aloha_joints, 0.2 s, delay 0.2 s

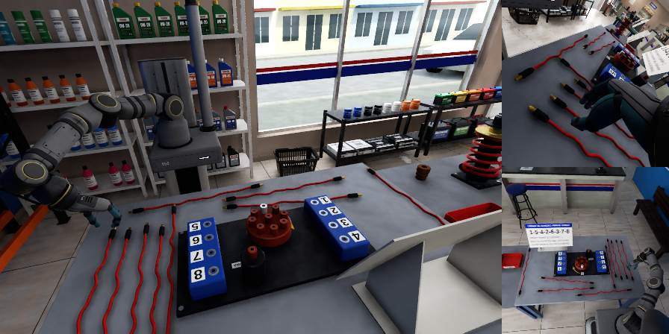R joints 49 74 51 46 -22 92 -102, 496 -185 96, -17 -10 -98, 0 99 -10, 28, tips 13 19 105, 18 60 105, 3 60 106. Torso joints 573. Base. Camera 1090 103 531, -86 19 -48, 24 97 -5
[0.852, 1.297, 0.894, 0.805, -0.391, 1.609, -1.788, 0.35, 0.013, 0.019, 0.105, 0.018, 0.060, 0.105, 0.003, 0.060, 0.106, 0.573, 0.000, 0.000, 0.000]

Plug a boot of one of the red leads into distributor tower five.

[0.935, 1.436, 0.975, 0.756, -0.423, 1.627, -1.951, 0.35, 0.012, 0.019, 0.104, 0.018, 0.060, 0.105, 0.004, 0.059, 0.106, 0.573, 0.000, 0.000, 0.000]
